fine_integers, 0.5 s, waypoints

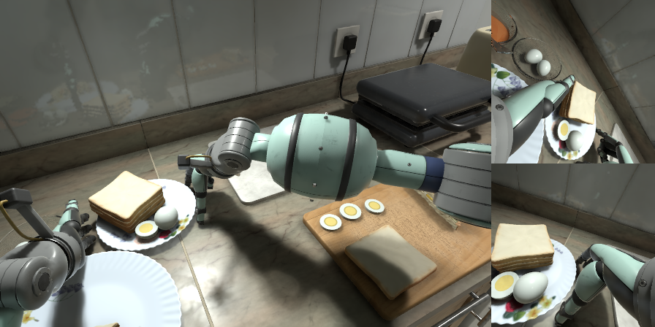R 716 82 14, 2 31 -95, 100 -7 0, 72, tips 15 -12 123, 15 106 124, 6 44 74, -10 40 66. L 675 215 79, 49 -82 -29, -63 -56 53, 28, tips 56 -104 74, 26 -141 100, 4 -153 102, -17 -144 98. Camera 252 157 444, 74 -31 -60, -42 -91 -4
71577,8227,1415,-21265,-19819,-3435,7184,1514,-1232,12298,1548,10551,12379,593,4352,7405,-1018,4013,6612,67545,21549,7892,19511,-4452,10239,2849,5579,-10362,7425,2629,-14091,10028,383,-15331,10187,-1719,-14442,9778

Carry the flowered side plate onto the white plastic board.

71656,8274,1080,-21264,-19821,-3428,7164,1492,-1200,12307,1540,10562,12397,588,4335,7469,-1015,3949,6672,67605,21555,7893,19511,-4439,10228,2830,5635,-10359,7441,2655,-14296,9740,387,-15328,10192,-1819,-14544,9676
